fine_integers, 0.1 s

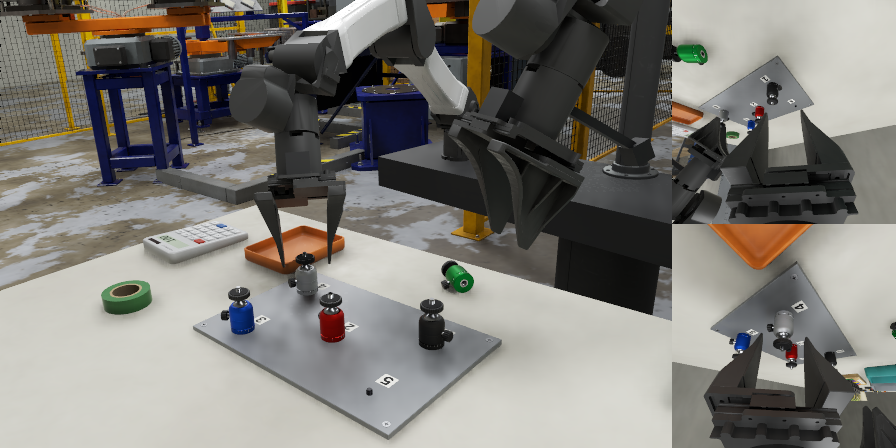R 585 -105 57, 28 42 -86, -82 57 1, 56. L 497 144 136, 47 -17 -87, 33 94 0, 44. Camera 973 473 354, -57 -75 -34, -78 62 -5
58459,-10509,5688,-12245,23548,3419,5588,49705,14366,13615,4428,25868,-1242,4385

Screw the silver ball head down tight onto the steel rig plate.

58700,-10420,5896,-13737,22404,4074,1390,49692,14385,13606,4424,25869,-1241,4385
